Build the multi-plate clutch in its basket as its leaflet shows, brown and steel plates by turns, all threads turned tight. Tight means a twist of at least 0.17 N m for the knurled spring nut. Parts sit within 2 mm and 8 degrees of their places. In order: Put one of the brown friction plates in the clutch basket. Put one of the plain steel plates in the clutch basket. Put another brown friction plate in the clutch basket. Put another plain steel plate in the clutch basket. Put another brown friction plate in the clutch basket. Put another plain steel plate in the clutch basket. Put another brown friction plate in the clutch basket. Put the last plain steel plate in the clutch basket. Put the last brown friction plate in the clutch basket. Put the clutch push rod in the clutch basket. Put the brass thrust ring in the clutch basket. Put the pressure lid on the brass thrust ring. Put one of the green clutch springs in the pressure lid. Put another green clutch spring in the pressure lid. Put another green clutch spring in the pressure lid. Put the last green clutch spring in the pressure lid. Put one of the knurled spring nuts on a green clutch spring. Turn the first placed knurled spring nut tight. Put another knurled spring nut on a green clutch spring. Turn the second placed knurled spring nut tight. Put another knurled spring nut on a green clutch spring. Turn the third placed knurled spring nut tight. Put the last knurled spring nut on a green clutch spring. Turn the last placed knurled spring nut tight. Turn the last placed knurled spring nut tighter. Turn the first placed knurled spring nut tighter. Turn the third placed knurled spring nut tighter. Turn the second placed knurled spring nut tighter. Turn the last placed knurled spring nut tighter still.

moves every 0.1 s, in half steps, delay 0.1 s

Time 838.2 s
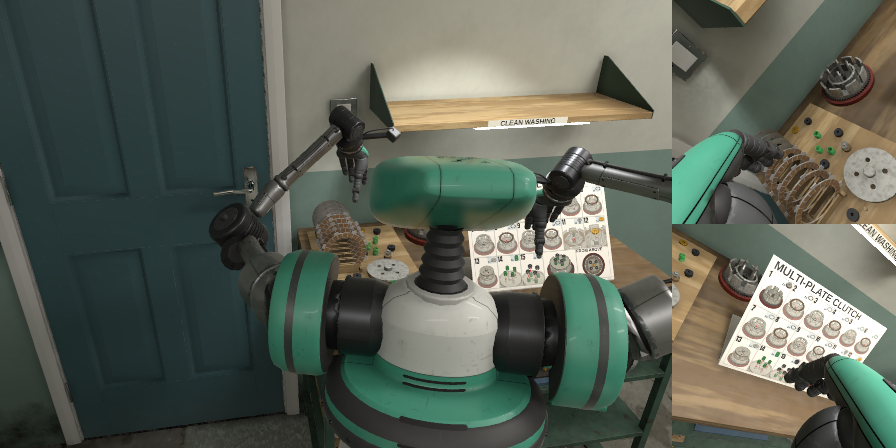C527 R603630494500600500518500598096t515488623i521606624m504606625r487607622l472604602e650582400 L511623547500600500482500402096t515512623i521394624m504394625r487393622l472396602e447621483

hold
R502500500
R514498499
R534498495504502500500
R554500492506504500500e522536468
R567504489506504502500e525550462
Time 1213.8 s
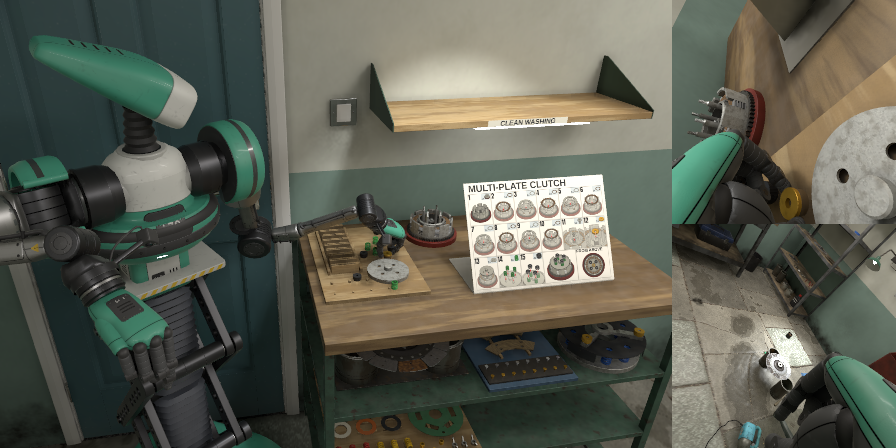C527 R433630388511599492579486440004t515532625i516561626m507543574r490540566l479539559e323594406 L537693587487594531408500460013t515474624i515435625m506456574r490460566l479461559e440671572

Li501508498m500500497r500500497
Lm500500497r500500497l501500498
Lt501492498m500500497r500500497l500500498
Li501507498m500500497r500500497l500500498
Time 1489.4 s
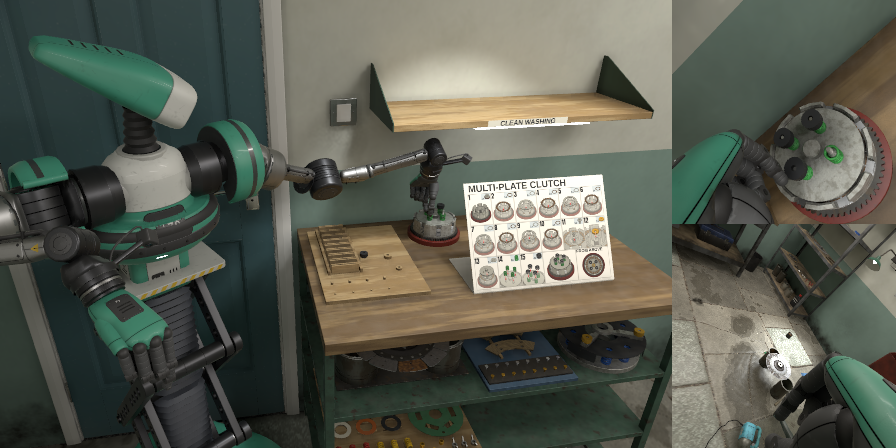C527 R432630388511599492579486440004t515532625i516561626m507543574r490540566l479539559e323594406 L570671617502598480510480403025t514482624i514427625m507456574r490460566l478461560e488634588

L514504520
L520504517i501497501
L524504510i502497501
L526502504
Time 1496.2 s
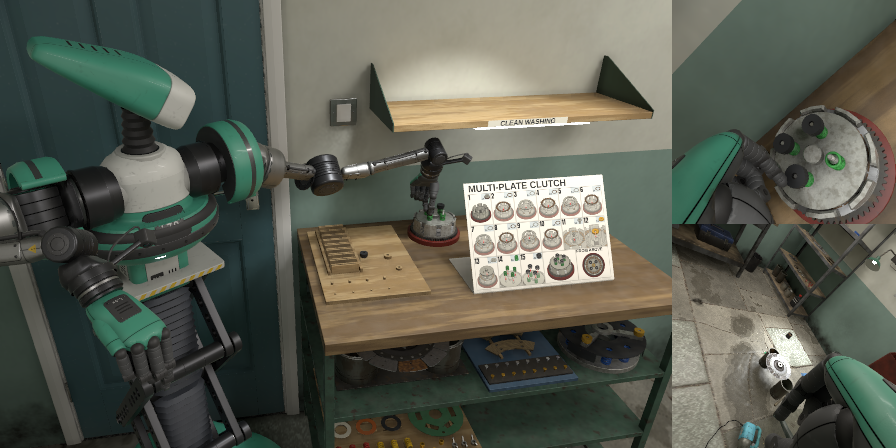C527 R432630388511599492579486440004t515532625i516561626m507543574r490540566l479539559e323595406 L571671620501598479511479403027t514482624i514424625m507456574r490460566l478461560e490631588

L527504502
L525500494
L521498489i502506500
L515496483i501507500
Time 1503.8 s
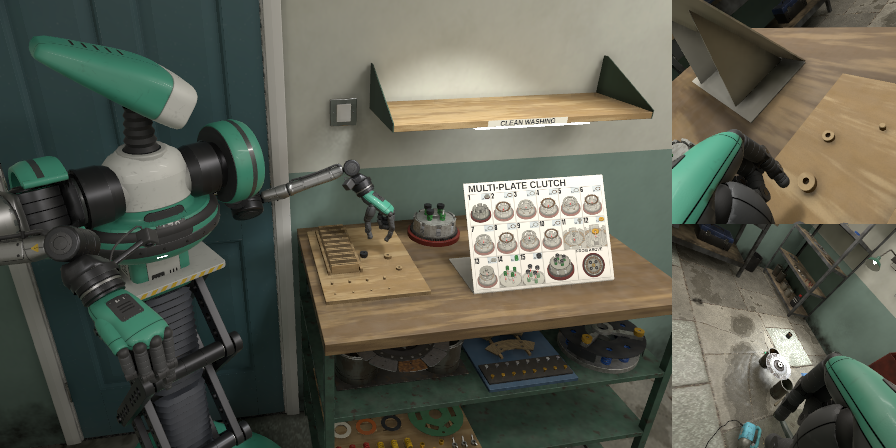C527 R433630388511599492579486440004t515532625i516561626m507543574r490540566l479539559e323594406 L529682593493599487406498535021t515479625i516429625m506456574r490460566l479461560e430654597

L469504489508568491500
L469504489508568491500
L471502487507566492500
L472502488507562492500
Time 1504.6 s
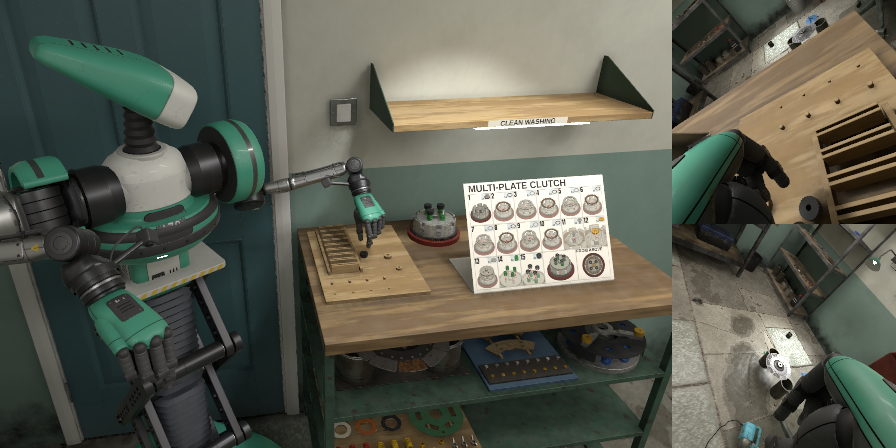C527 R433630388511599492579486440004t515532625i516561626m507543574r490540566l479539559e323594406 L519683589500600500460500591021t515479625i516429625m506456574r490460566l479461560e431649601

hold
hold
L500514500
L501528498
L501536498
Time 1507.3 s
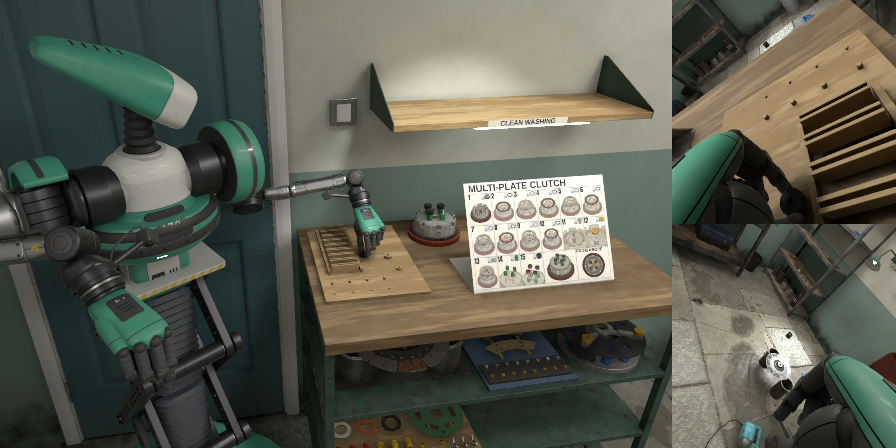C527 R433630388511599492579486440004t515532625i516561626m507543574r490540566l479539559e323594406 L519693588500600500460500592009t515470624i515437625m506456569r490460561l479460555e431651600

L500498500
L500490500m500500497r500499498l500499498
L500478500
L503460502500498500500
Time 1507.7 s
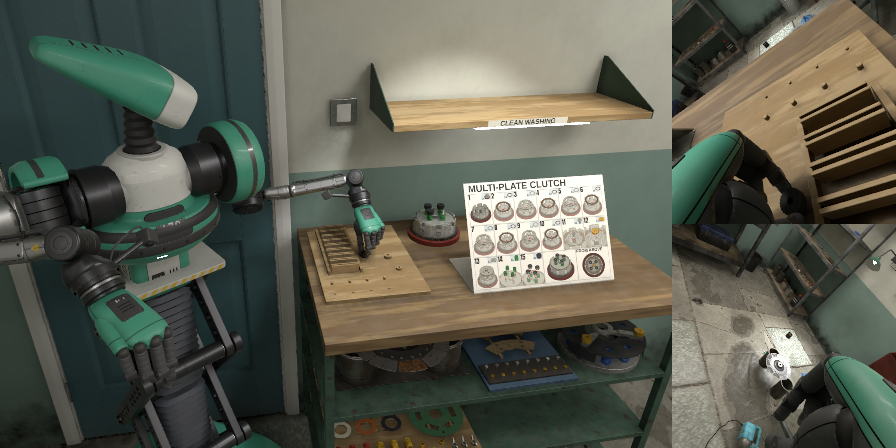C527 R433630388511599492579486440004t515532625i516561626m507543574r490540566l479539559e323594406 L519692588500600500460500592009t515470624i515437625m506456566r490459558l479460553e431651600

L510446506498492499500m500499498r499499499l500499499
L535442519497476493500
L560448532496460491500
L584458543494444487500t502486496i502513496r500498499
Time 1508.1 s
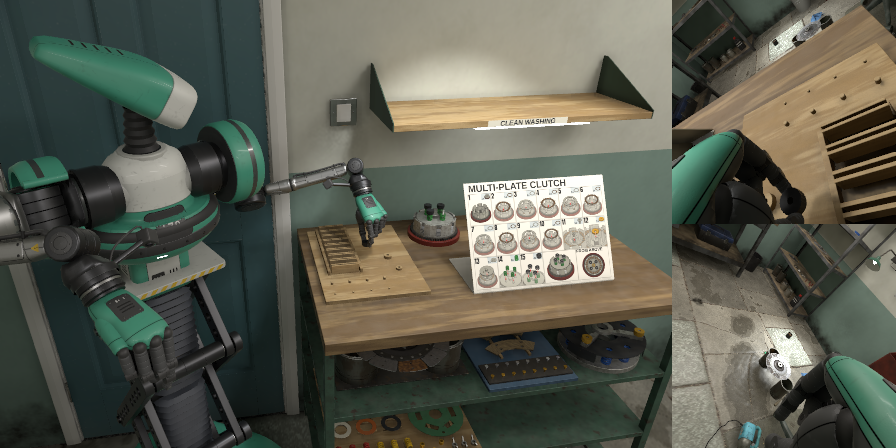C527 R433630388511599492579486440004t515532625i516561626m507543574r490540566l479539559e323594406 L522682590502600499453502588009t515470624i515437625m506455563r490458557l478459551e433650601

L597464549493434484500
L602466552494430483500
L605466551495430481500t501486496
L605466551495430481500
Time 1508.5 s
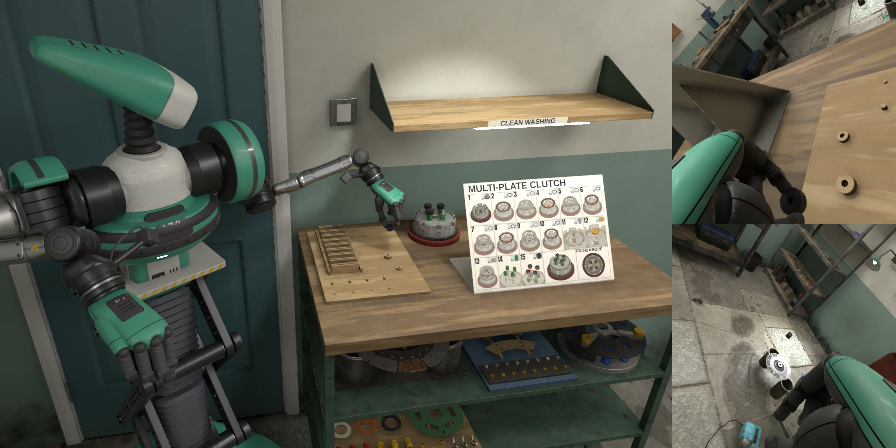C527 R433630388511599492579486440004t515532625i516561626m507543574r490540566l479539559e323594406 L542674600512599497421512560009t516470624i515437625m506455563r490457556l478459551e440651600

L603468550497430482500
L600468551496430484500
L597470549495428485500
L582478542494430494500
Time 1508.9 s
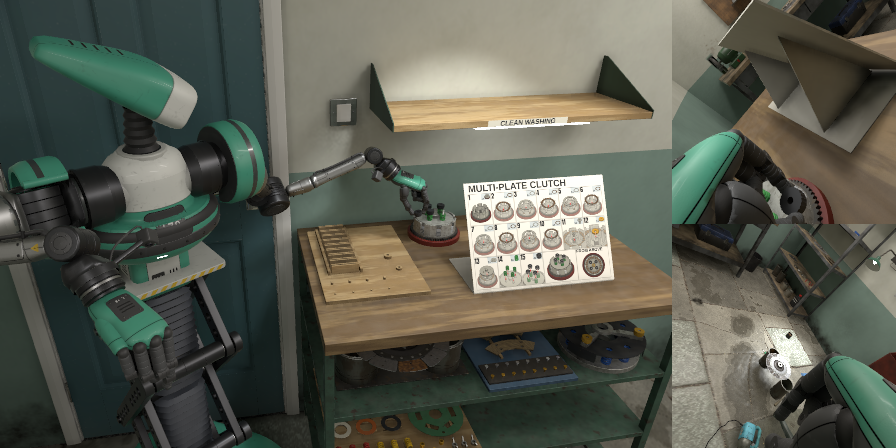C527 R433630388511599492579486440004t515532625i516561626m507543574r490540566l479539559e323594406 L563667611524597502404523514009t516470624i515437625m506455563r490457556l478459551e451651598

L566488535493430503500
L548496529490430513500
L537502527488430516500
L531504526486432520500
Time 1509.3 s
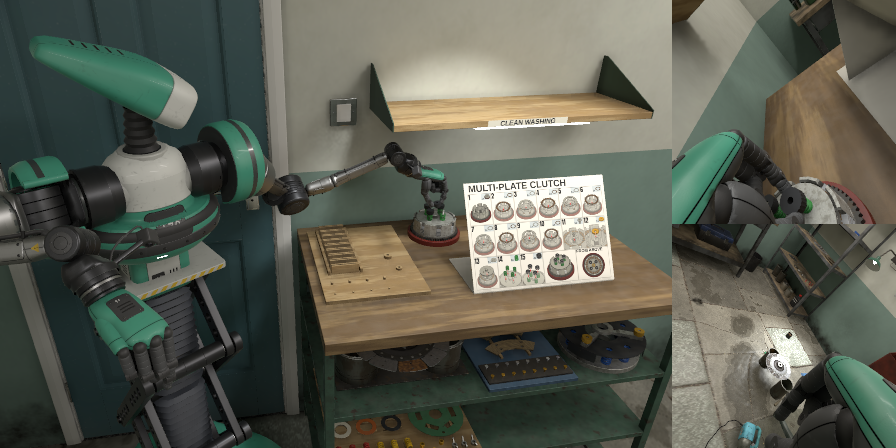C527 R433630388511599492579486440004t515532625i516561626m507543574r490540566l479539559e323594406 L577664619519598507409520464009t516470624i515437625m506455563r490457556l478459551e466648595

L529506525486434520500
L524512522490446517500
L516518516493460512500
L507520511496478507500
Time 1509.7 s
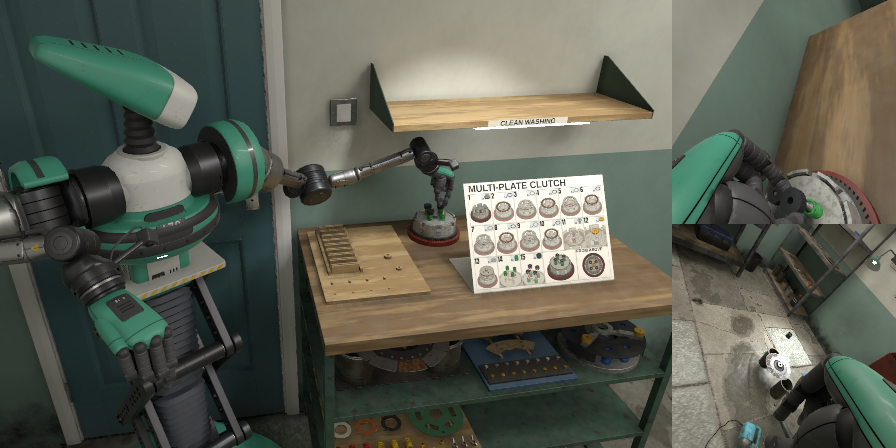C527 R433630388511599492579486440004t515532625i516561626m507543574r490540566l479539559e323594406 L583666624504600501432504427009t516470624i515437625m506455563r490457556l478459551e482638591

L501518505
L500510500500498500500
L498504499
hold
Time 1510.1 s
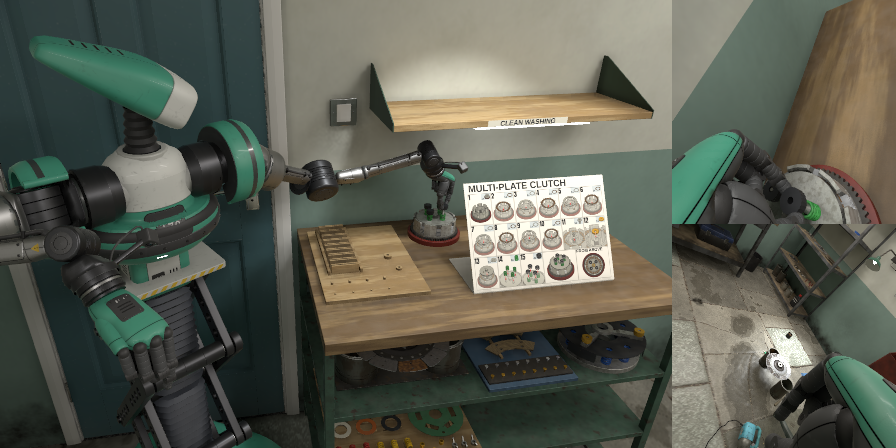C527 R433630388511599492579486440004t515532625i516561626m507543574r490540566l479539559e323594406 L584670625501600499440500420009t516470624i515437625m506455563r490457556l478459551e485635590

hold
L500500500
L500504500
L499508502
L497510501499500502500
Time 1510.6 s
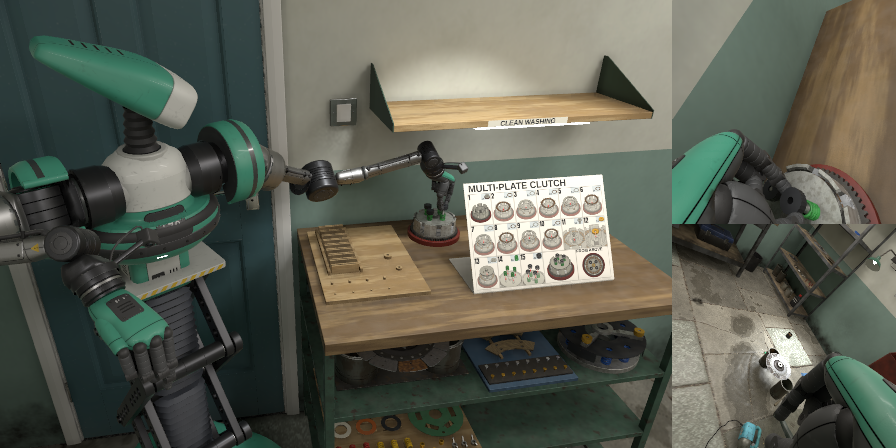C527 R433630388511599492579486440004t515532625i516561626m507543574r490540566l479539559e323594406 L584670625501600500440500420009t516470624i515437625m506455563r490457556l478459551e485636590

L497510501
L500510500
L500508500
L500506500
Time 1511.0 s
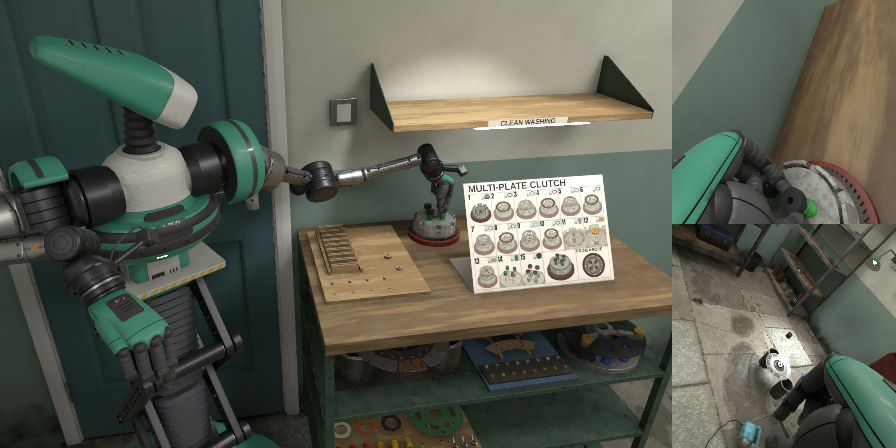C527 R433630388511599492579486440004t515532625i516561626m507543574r490540566l479539559e323594406 L584673625500600499440499420009t516470624i515437625m506455563r490457556l478459551e485636589

hold
hold
hold
L502502501500538500500
L502502501500578500500e472508523
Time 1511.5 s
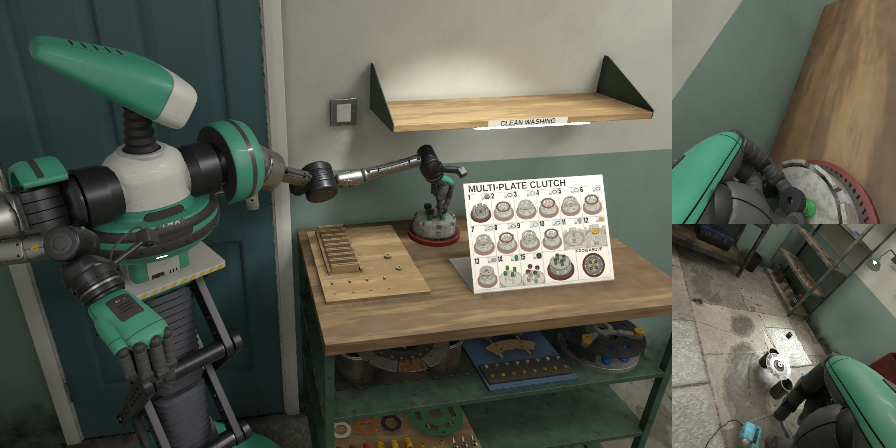C527 R432630388511599492579486440004t515532625i516561626m507543574r490540566l479539559e323594406 L584673625500600499440499420009t515470624i515437625m506455563r490457556l478459551e485636589

L501502503500596500500
L503502502500598500500
L504502500500594500500
L504502500498588499500
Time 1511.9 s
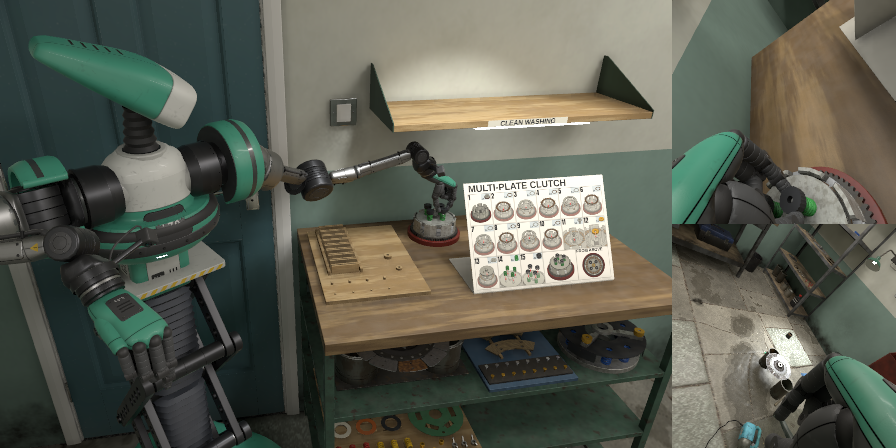C527 R432630388511599492579486440004t515532625i516561626m507543574r490540566l479539559e323594406 L584673625499600500405499469009t516470624i515437625m506455563r490457556l478459551e482636593

L503502499498560499500
L501502498500526500500
L500502500500506500500
hold
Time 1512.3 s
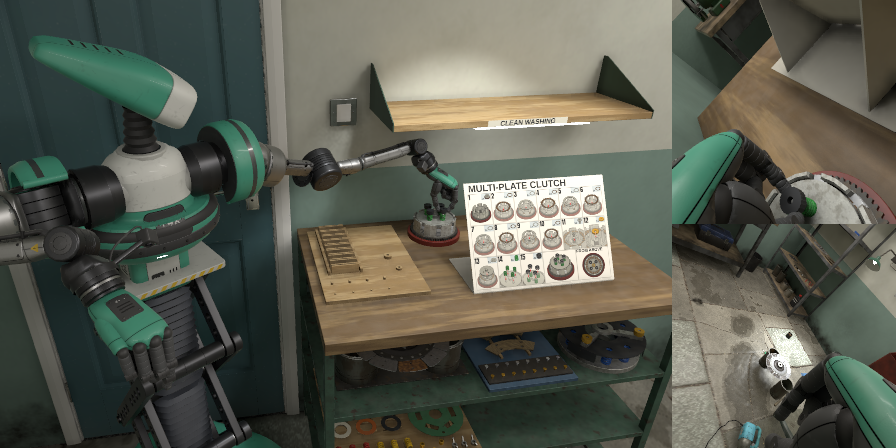C527 R432630388511599492579486440004t515532625i516561626m507543574r490540566l479539559e323594406 L584673625500600500401500512009t515470624i515437625m506455563r490457556l478459551e487628592

hold
L500498496t501488497i502511497
L500494493503500499500t500495499i501505499
L499490495t501500500i500499500
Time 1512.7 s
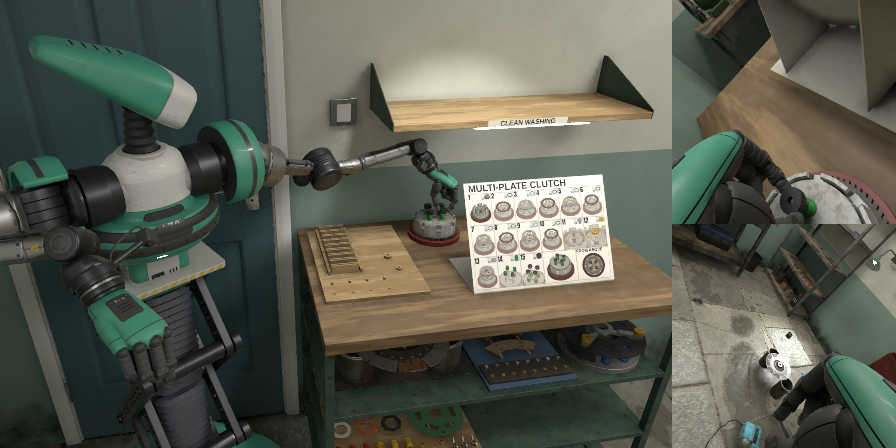C527 R432630388511599492579486440004t515532625i516561626m507543574r490540566l479539559e323594406 L584673625500600499401500512009t515470624i515437625m506455563r490457556l478459551e487628592

L500484496500494500500t501501500
L500478496497464505500t501502500i500499500
L498478496494430510500t501501500i500499500
L490484494492412514500t500504500i500496500m500500502r500501501l500501501
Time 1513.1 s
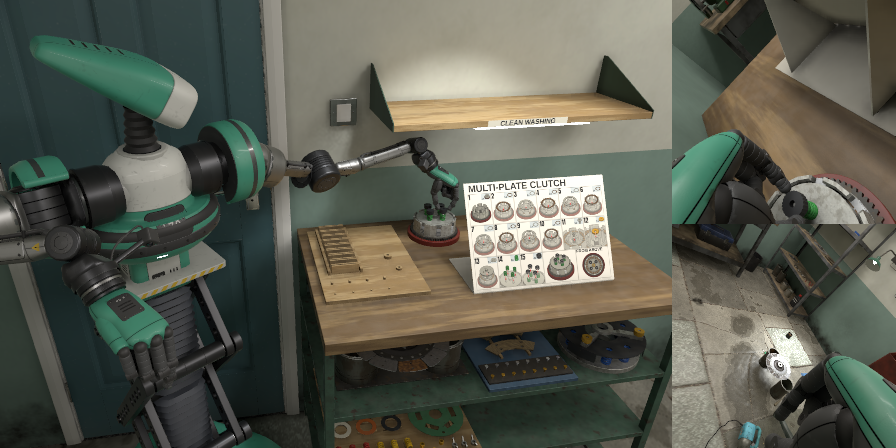C527 R433630388511599492579486440004t515532625i516561626m507543574r490540566l479539559e323594406 L585671625500600500400500508013t515472624i515435625m506455563r490457556l478459551e485630593

L483486490493410512500t500509500i500491500r500501502l501502503
L479490488495410513500i500492500m500502507r500502506l501502505
L478490487493410515500m500502508r500501504
L479492485492410514500i500498500m500501507r500503504
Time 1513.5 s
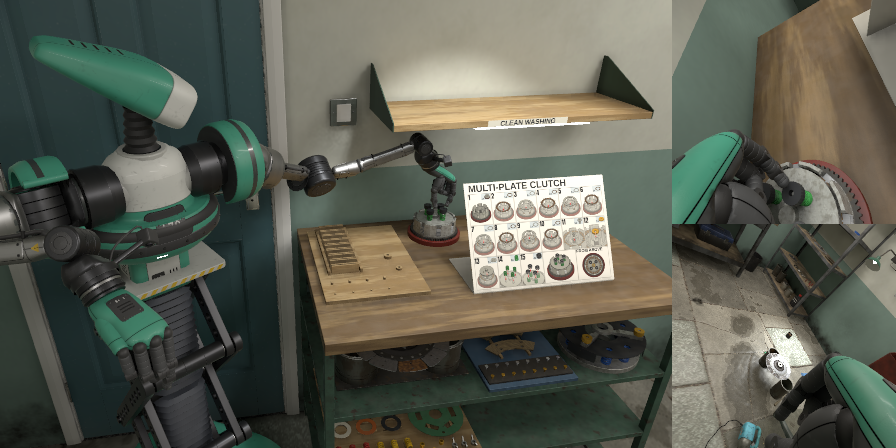C527 R433630388511599492579486440004t515532625i516561626m507543574r490540566l479539559e323594406 L581668622493599490419488443023t515480624i515427625m506456566r490458559l479461554e483633593

L479494485493416512500m500499504r500502503l500500502e528474489
L486496492495444509500m500499502r500501503
Lm500500502l500500502
Lm500500501r500500502
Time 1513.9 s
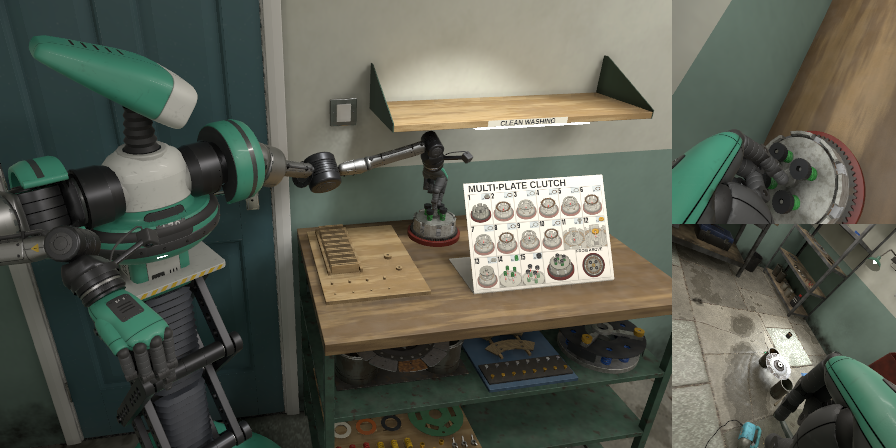C527 R433630388511599492579486440004t515532625i516561626m507543574r490540566l479539559e323594406 L577667619493598481462480410026t515481624i515425625m506456573r490461564l478461557e488629591

Lr500499502l500500502
L498500499
L498510499
L500520500
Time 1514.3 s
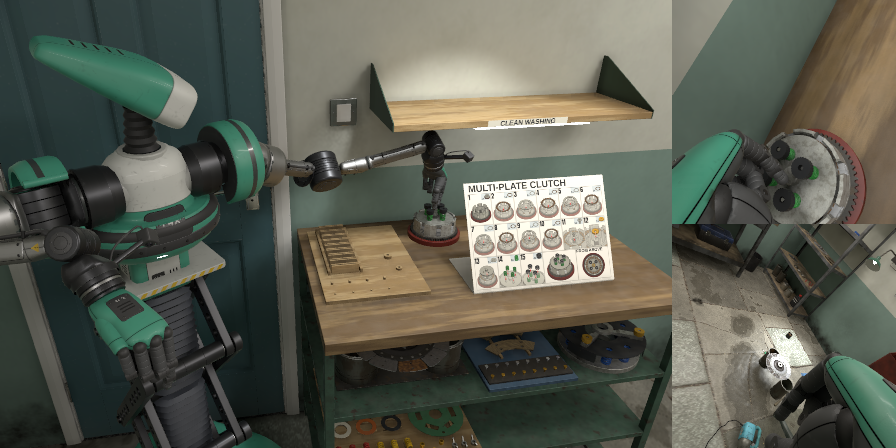C527 R433630388511599492579486440004t515532625i516561626m507543574r490540566l479539559e323594406 L577667619492598481463479409026t515481624i515425625m506457574r490460566l478461559e488629591

L506522501
L512516503
L515508509
L516502512
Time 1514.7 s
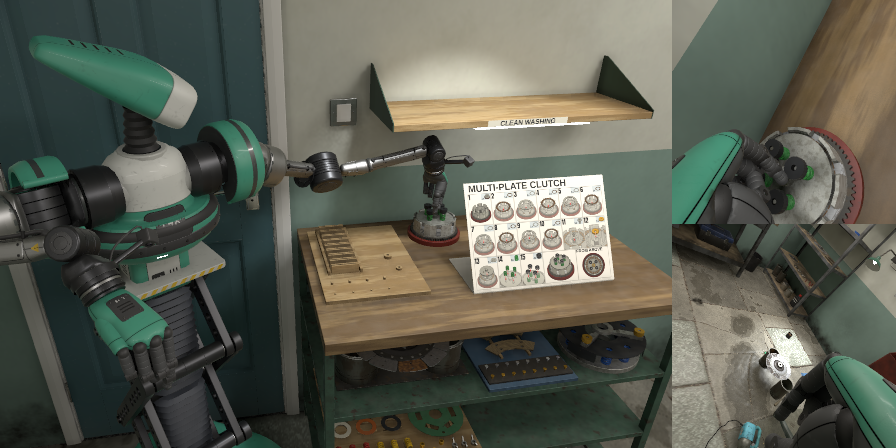C527 R433630388511599492579486440004t515532625i516561626m507543574r490540566l479539559e323594406 L578671620492598480464479409026t515481624i515425625m506457574r490460566l478461560e489629590

L521498508
L524498503i501499500
L525498497
L524498491
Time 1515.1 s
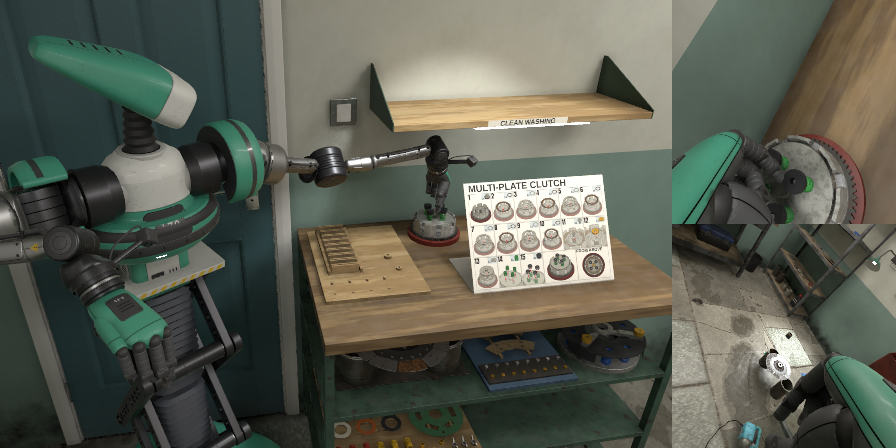C527 R432630388511599492579486440004t515532625i516561626m507543574r490540566l479539559e323594406 L581671622492598481464479409027t515481624i514422625m506457574r490460566l478461560e493624588

L520498486i502504500
L515498483i502506500
L506498478
L501498475i501508500
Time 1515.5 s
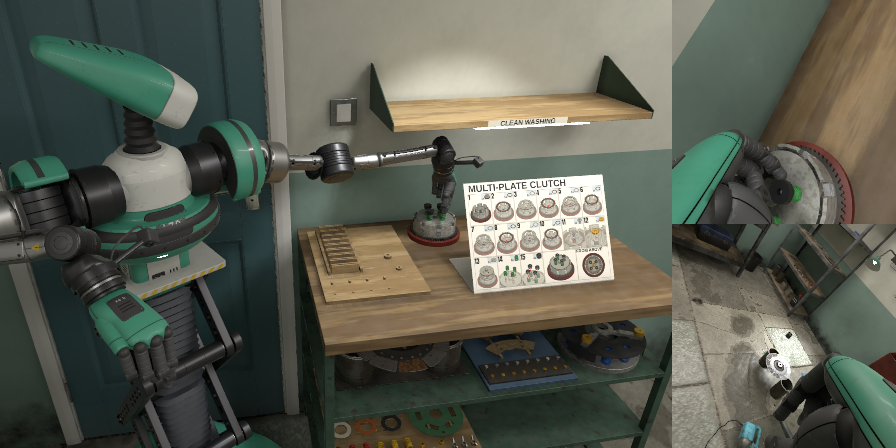C527 R433630388511599492579486440004t515532625i516561626m507543574r490540566l479539559e323594406 L585671620492598481464479409028t515481624i515420626m506456574r490460566l478461560e497620584

L502492478
L504484486i500508499
L499480497i499505499
L490484505i499498500
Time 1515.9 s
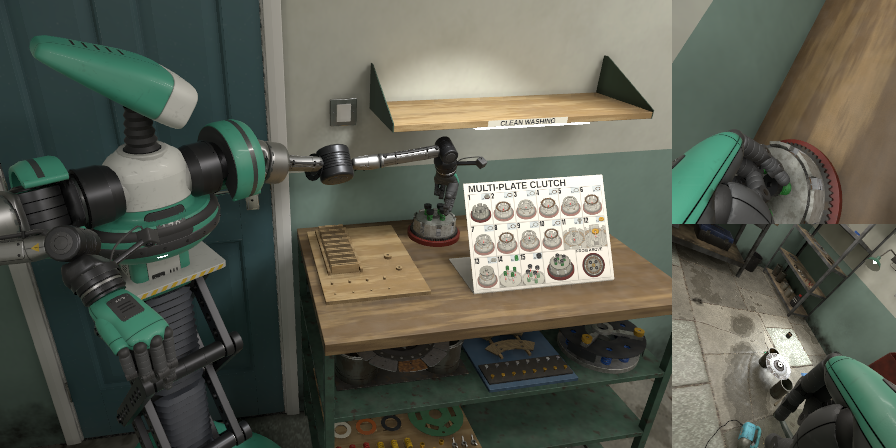C527 R433630388511599492579486440004t515532625i516561626m507543574r490540566l479539559e323594406 L586669616492598481463479409024t515481624i516428625m506456574r490460566l478461560e496621584

L473492514i499496500
L458498519
L458506519
L468512511
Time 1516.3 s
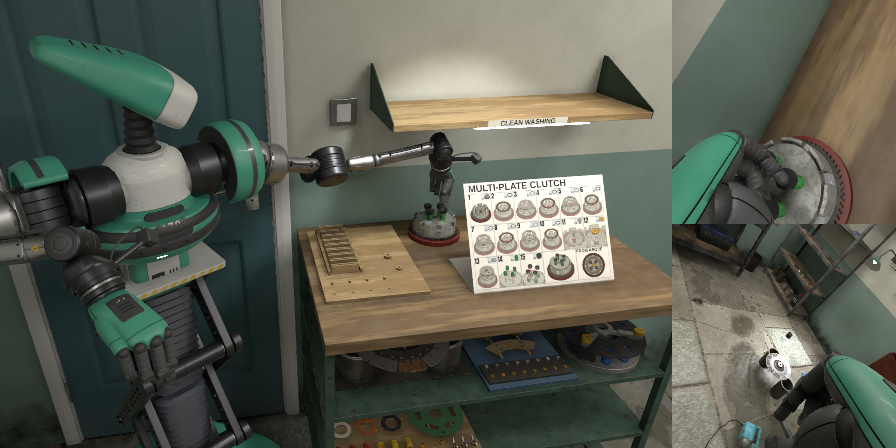C527 R433630388511599492579486440004t515532625i516561626m507543574r490540566l479539559e323594406 L581667618492598481463479409025t515481624i515425625m506456574r490460566l478461560e492626589

L487516502
L506516501
L517510506
L516504512
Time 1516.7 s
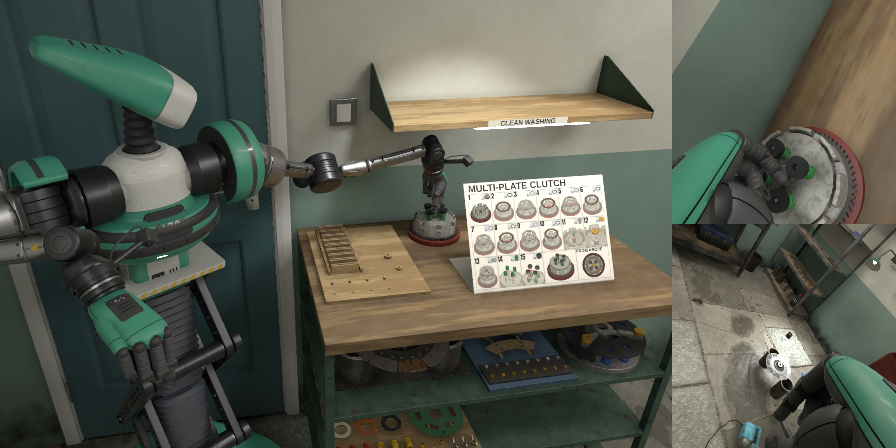C527 R432630388511599492579486440004t515532625i516561626m507543574r490540566l479539559e323594406 L578670620492598481463479409025t515481624i515426625m506456574r490460566l478461560e489630590

L522504511i501497501
L525504506i501497501
L527502498i501498501
L524500491
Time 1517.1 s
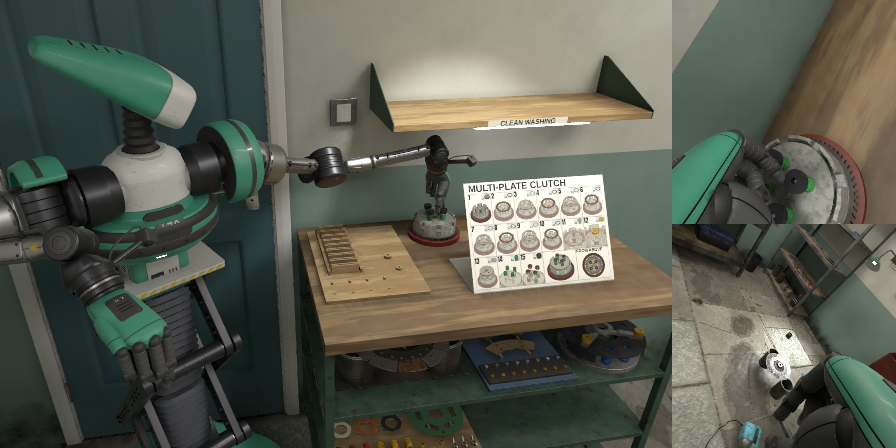C527 R432630388511599492579486440004t515532625i516561626m507543574r490540566l479539559e323594406 L581671622492598481464479409027t515481624i514423625m506456574r490460566l478461560e493624588

L520498486
L515498483i502505500e515482490
L508498479
L502498478i501507499
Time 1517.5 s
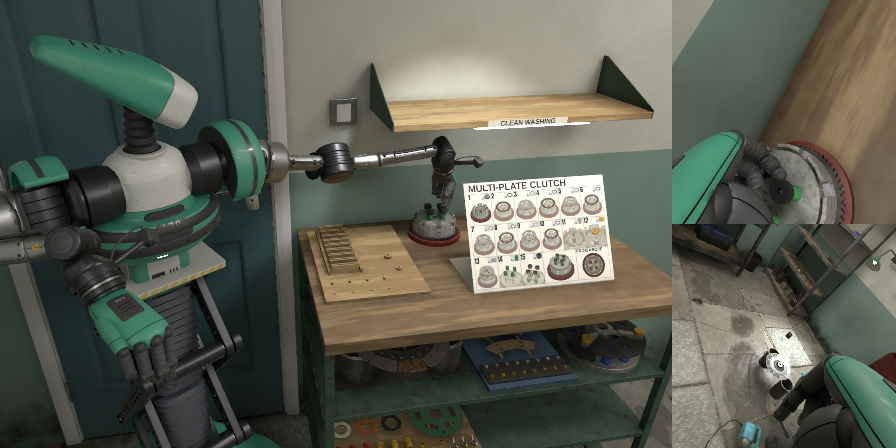C527 R433630388511599492579486440004t515532625i516561626m507543574r490540566l479539559e323594406 L585671620492598481464479409028t515481624i515420626m506456574r490460566l478461560e497620585

L501494479i500508499
L504486486
L500480496
L492480505i499499500
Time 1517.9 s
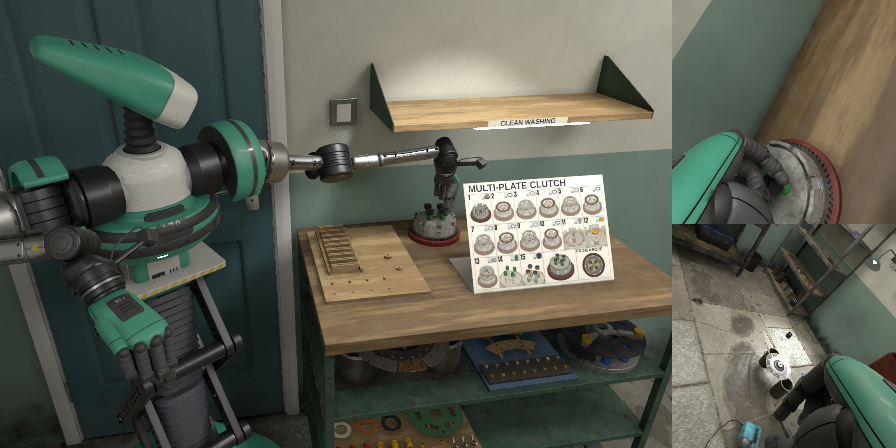C527 R433630388511599492579486440004t515532625i516561626m507543574r490540566l479539559e323594406 L586670616492598481463479409025t515481624i516427625m506456574r490460566l478461560e496621585

L477488512i499498500
L461496519i499498500
L457506521i500498500
L464514513
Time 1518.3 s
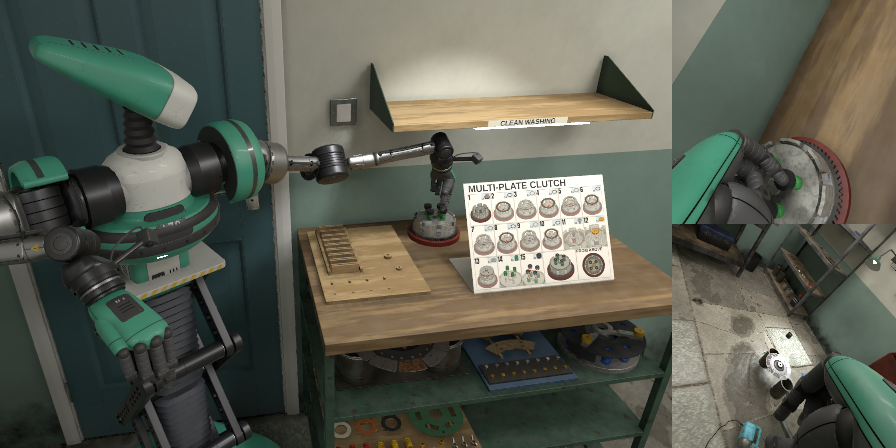C527 R433630388511599492579486440004t515532625i516561626m507543574r490540566l479539559e323594406 L582667618492598481463479409025t515481624i515426625m506456574r490460566l478461560e492624589

L484518504
L502516501
L514512504
L517504510
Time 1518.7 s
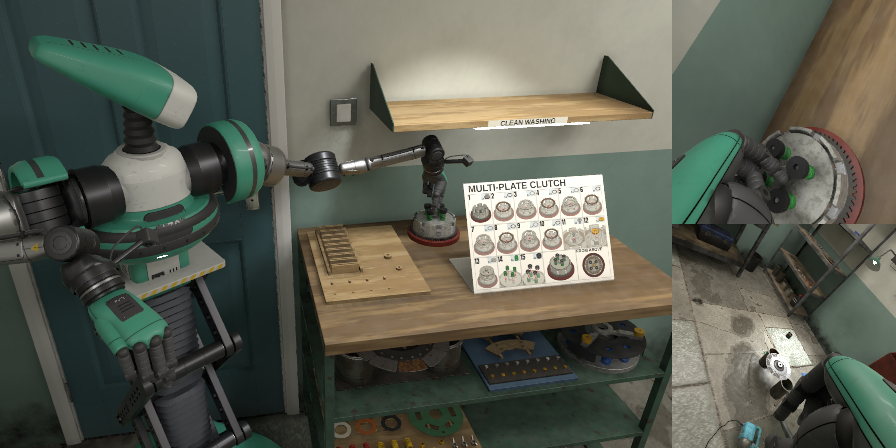C527 R432630388511599492579486440004t515532625i516561626m507543574r490540566l479539559e323594406 L577670620492598481463479409026t515481624i515425625m506456574r490460566l478461560e488629591

L522502511
L524502507
L526502499i501499501
L525500494
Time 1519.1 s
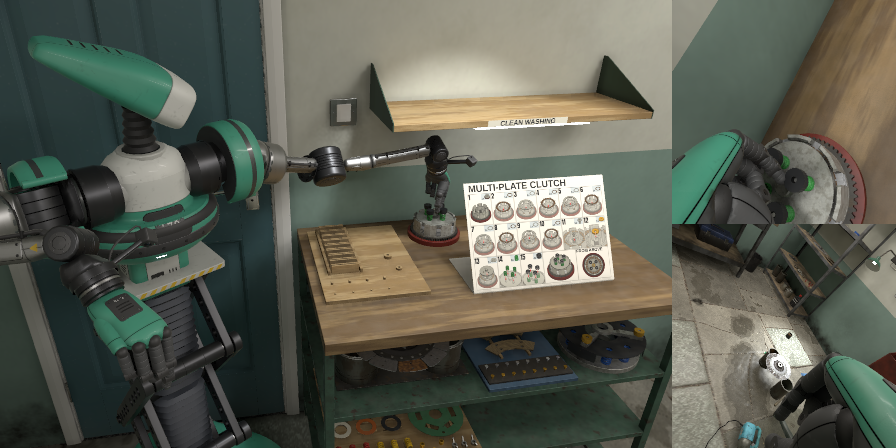C527 R432630388511599492579486440004t515532625i516561626m507543574r490540566l479539559e323594406 L580671622492598481464479409027t515481624i514423625m506456574r490460566l478461560e492624589

L522498487
L518498483i502505500
L510498480i501506499
L502498478i501507499
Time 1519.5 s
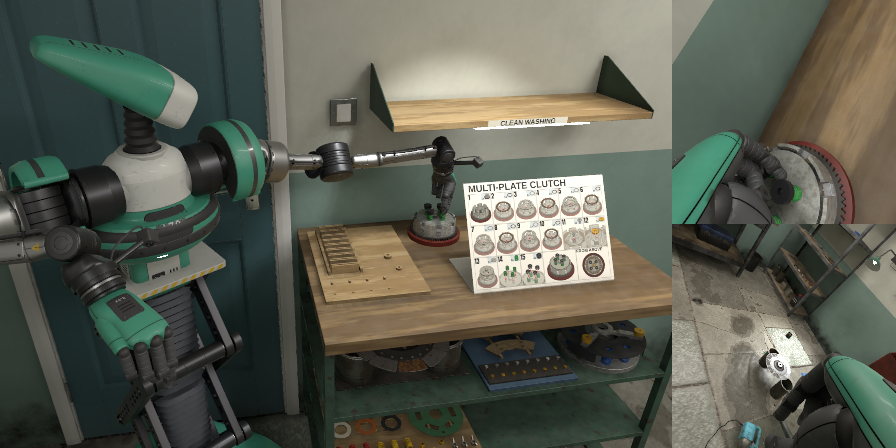C527 R433630388511599492579486440004t515532625i516561626m507543574r490540566l479539559e323594406 L585671620492598481464479409028t515481624i515420626m506456574r490460566l478461560e496620585

L499494478i500508499
L503486483
L502480492i499506499e503484502
L495480504i499500500
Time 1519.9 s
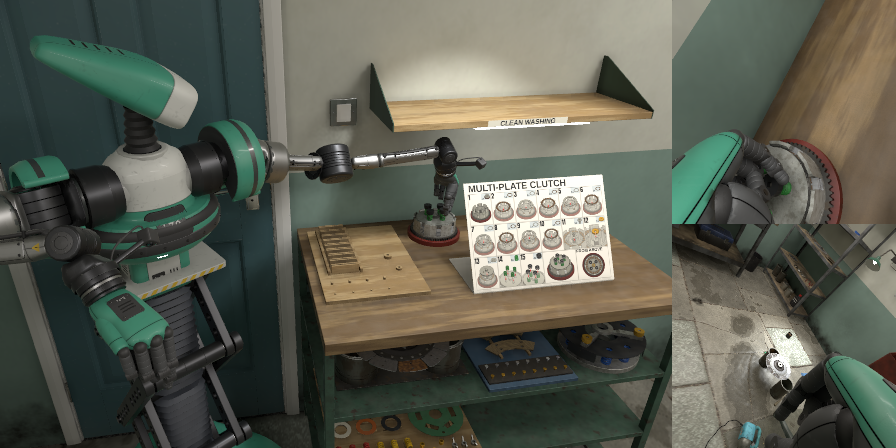C527 R433630388511599492579486440004t515532625i516561626m507543574r490540566l479539559e323594406 L586670616492598481463479409025t515481624i516427625m506456574r490460566l478461560e496621585

L481488512i500497500
L465496516
L455502520i500498500
L463510515
